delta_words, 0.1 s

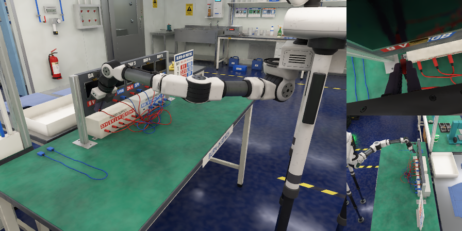R -347 417 1061, -43 86 27, 52 0 86, 10. Base. Camera 587, 0 39 92, 100 1 0

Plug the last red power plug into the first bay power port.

R left 6 down 1 away 3 close 10
